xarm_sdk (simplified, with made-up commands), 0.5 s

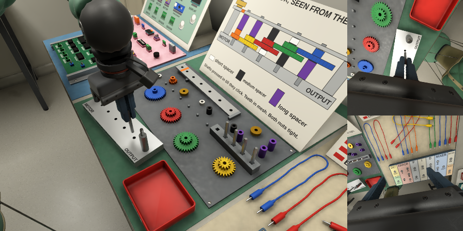R 659 -479 282, 0 0 -100, 0 -100 0, 110. L 523 -26 99, 0 0 -100, -99 -17 0, 6. Camera 421 -437 485, 34 63 -70, 86 -51 -4
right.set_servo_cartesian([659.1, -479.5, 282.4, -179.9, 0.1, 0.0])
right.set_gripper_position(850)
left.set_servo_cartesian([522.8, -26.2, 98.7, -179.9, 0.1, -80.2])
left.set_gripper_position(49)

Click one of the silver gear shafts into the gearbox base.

right.set_servo_cartesian([658.7, -479.6, 282.5, -180.0, 0.1, 0.0])
left.set_servo_cartesian([523.5, -26.4, 81.7, -179.9, 0.1, -80.2])
left.set_gripper_position(3)
